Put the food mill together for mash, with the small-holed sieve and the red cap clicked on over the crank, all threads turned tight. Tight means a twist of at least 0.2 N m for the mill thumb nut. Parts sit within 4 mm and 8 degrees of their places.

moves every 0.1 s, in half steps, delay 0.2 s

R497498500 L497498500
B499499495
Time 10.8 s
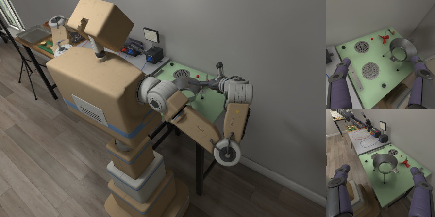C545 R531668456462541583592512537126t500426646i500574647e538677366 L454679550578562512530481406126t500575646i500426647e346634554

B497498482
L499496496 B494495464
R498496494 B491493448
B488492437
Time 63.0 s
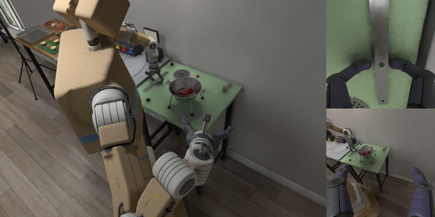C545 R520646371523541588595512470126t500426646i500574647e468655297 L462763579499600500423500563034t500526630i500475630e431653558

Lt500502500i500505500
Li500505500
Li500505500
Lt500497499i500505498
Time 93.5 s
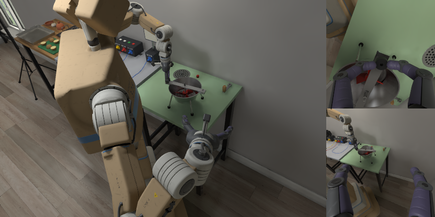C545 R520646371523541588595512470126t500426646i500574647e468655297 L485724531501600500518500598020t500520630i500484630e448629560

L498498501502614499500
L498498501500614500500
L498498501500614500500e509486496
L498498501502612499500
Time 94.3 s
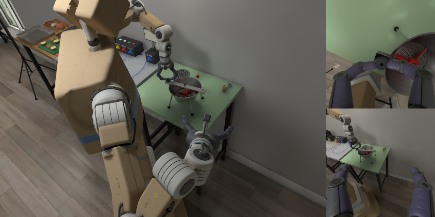C545 R520646371523541588595512470126t500426646i500574647e468655297 L485724532501600500599499489020t500520630i500484630e449625560

L500498500500612500500
L500498500500612500500e511484495
L500498500500612500500
L499498498502614499500
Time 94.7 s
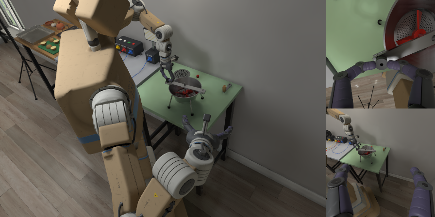C545 R520646371523541588595512470126t500426646i500574647e468655297 L485724532500600500552500415020t500520630i500484630e450624559

L499498498502610499500
L499498498500588500500
L497498499500566500500
L497498499500536500500
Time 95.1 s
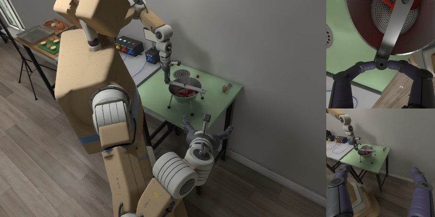C545 R520646371523541588595512470126t500426646i500574647e468655297 L486724532501600500477501403020t500520630i500484630e452621559

Lt500483490i500526482
L497498499500502500500t500487493i500521487
Lt500491495i500516491
Lt500494497i500511495
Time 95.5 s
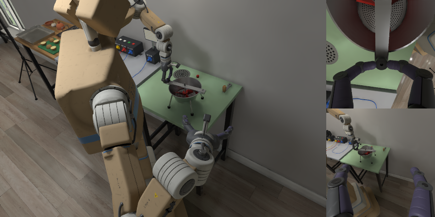C545 R520646371523541588595512470126t500426646i500574647e468655297 L486724532501600500456500410020t500520630i500484630e452620558

Lt500498499i500504499
L497498499500498500500t500501500i500499500
Lt500503500i500497500
L497498499500494500500t500505500i500496500
L498498501500478500500t500507500i500492499
L498498501500458500500t500503500
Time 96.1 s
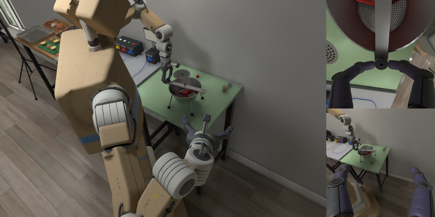C545 R520646371523541588595512470126t500426646i500574647e468655297 L486724532501600500457500410024t500522630i500482631e452620558

L496498501500428500500i500496500
L496498501499404498500t500498500
L496498501499392498500e498504501
L497498499498388501500
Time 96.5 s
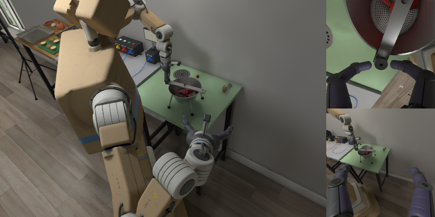C545 R520646371523541588595512470126t500426646i500574647e468655297 L485724532500600500494500400035t500526630i500475630e452621559

L497498499498386501500
L497498499500388500500
L496498498500388500500
L496498498500386500500
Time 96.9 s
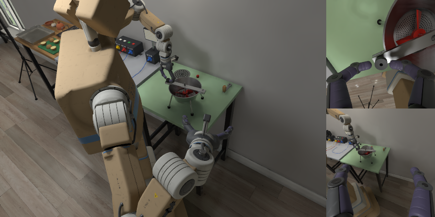C545 R520646371523541588595512470126t500426646i500574647e469655297 L485725532500600500560499420034t500525630i500475631e450623559

L497498499500388500500
L497498499500388500500
L497498499500388500500e500502500
L499498498499388498500
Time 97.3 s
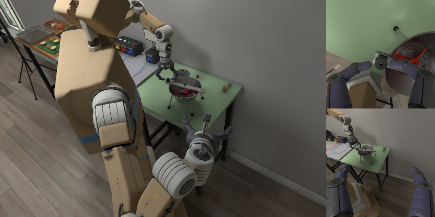C545 R520646371523541588595512470126t500426646i500574647e469655297 L485725532501600500600499498034t500525630i500475631e449626560

L501498497499388498500
L499498498498388501500
L497498499498388501500
L499498498500386500500
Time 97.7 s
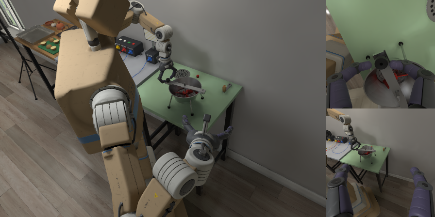C545 R520646371523541588595512470126t500426646i500574647e468655297 L485725531501600500572499570034t500525630i500475631e449627560

L500498500500388500500e502504499
L500498500499388498500
L498498501497386499500
L498498501498386501500
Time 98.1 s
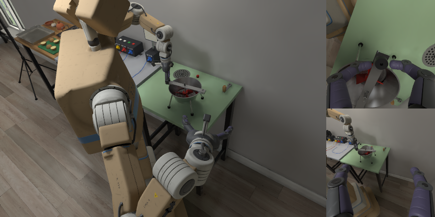C545 R520646371523541588595512470126t500426646i500574647e468655297 L486725531501600500499500600033t500525630i500475631e448629560

L498498501498386501500
L500498500500386500500
L498498501500386500500e500502500
L498498501500388500500
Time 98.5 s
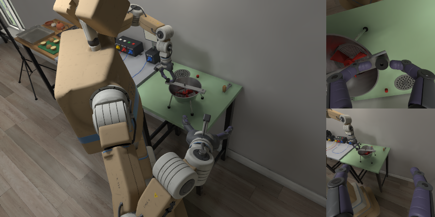C545 R520646371523541588595512470126t500426646i500574647e468655297 L486725531501600500427501568033t500525630i500475631e447631560

L498496501499388498500
L498498501499394498500
L497498502500410500500
L497498502500432500500
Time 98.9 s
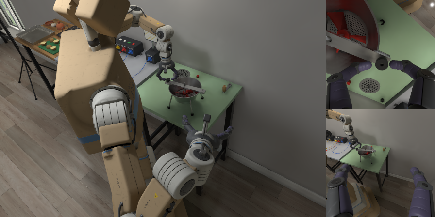C545 R520646371523541588595512470126t500426646i500574647e468655297 L486724532501600500400501495033t500525630i500475631e447632560

L498498501500462500500
hold
hold
hold
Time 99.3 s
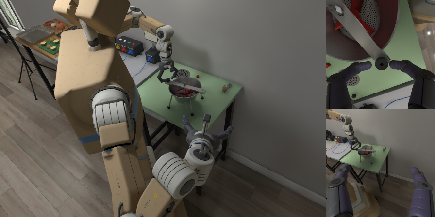C545 R520646371523541588595512470126t500426646i500574647e468655297 L486725532501600500410501456033t500525630i500475631e446634560

Lt500495500i500505500
hold
L497496499499502498500i500505500
Lt500502500i500505500
L498498501500504500500t500503500i500505500
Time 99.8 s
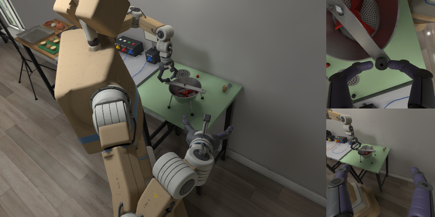C545 R520646371523541588595512470126t500426646i500574647e468655297 L486725532501600500410501456026t500522630i500479631e446634560

L500498500500508500500i500505500
L499498498500522500500i500502500
L496498498500540500500t500492497i500510495
L496498498500570500500t500484492i500520487e506492498
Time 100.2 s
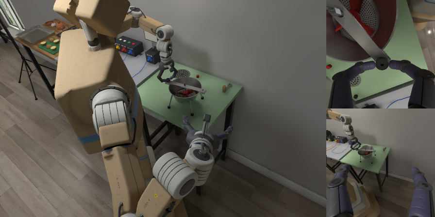C545 R521646371523541588595512470126t500426646i500574647e468655297 L486724532501600500408501460024t500524630i500483631e446634560

L496498498500596500500t500483491i500523484
L496498498502610499500t500484491i500525482
L497498499502614499500t500483490i500526481
L497498499502614499500t500481490i500528481e509486499
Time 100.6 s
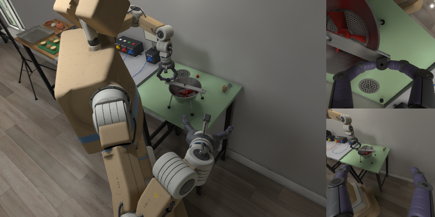C545 R520646371523541588595512470126t500426646i500574647e468655297 L486725532501600500401501513020t500521629i500484630e447633560

L497498499500612500500
L497498499500614500500i500528480
L497498499500612500500
L497498499502610499500
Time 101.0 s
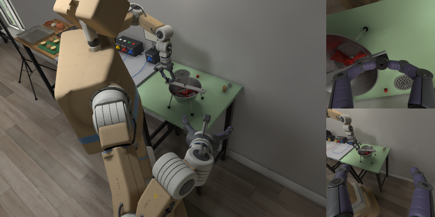C545 R520646371523541588595512470126t500426646i500574647e468655297 L486725531501600500434501575020t500520630i500484631e448630560

L497500499502612499500
L497500499502612499500
L497498499500614500500e506488498
L498498501500612500500
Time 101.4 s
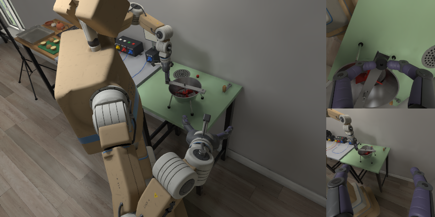C545 R520646371523541588595512470126t500426646i500574647e469655297 L485725531501600500507500600020t500520630i500484631e448629560

L498500501500614500500
L497500499502614499500
L497498499502612499500e508488497
L498498501500612500500
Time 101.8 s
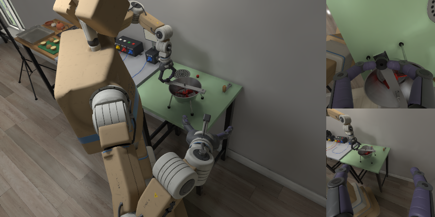C545 R520646371523541588595512470126t500426646i500574647e468655297 L485725532500600500583500555020t500520630i500484631e448627560

L500500500500614500500
L500500500500610500500
L499500498502612499500
L499500498502612499500e509486496
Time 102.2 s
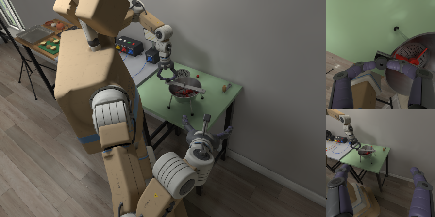C545 R520646371523541588595512470126t500426646i500574647e468655297 L485725532501600500598499478020t500520630i500484631e449625560

L499500498500614500500
L499500498500612500500
L499498498500612500500
L499500498502612499500
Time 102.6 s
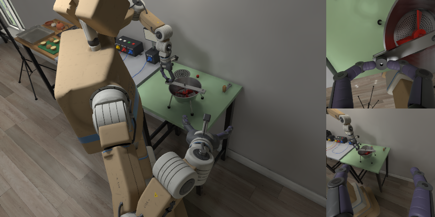C545 R520646371523541588595512470126t500426646i500574647e468655297 L485725532501600500552499415020t500520630i500484631e450623559

L499500498502610499500
L499500498500590500500
L499500498501568502500
L497500499500538500500e511492495
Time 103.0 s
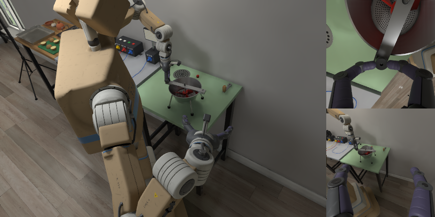C545 R520646371523541588595512470126t500426646i500574647e468655297 L486725532501600500478500402020t500520630i500484631e451622559

hold
hold
hold
Lt500490495i500516491
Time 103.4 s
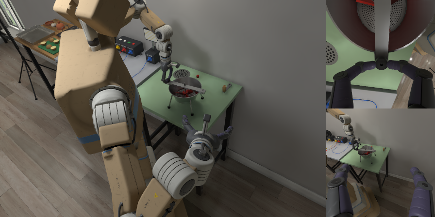C545 R520646371523541588595512470126t500426646i500574647e468655297 L486725532501600499456500410020t500520630i500484631e452620558

Lt500499500i500501500
L497500499500496500500t500502500i500498500
L497500499500492500500t500505500i500496500
L497498499500478500500t500508501i500492500
L496498501500458500500t500506500i500492500
L496498501500428500500t500501500i500495500
